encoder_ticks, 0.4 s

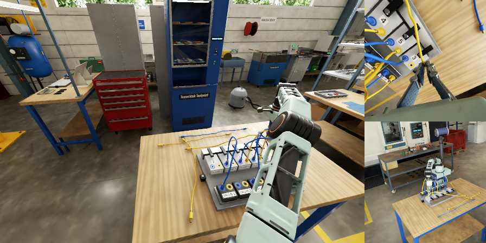R joints 50 62 21 35 -22 83 -108, 514 -498 153, -2 -8 -100, 94 -34 1, 9. Torso joints 363. Base. Head -12 33. Camera 7 117 669, 82 -17 -55, -20 -98 0
2622,2751,2284,2446,1794,2994,818,9,363,0,0,2048,1916,2429

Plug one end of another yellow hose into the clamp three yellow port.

2773,2813,2374,2357,1964,3110,858,0,363,0,0,2048,1916,2429
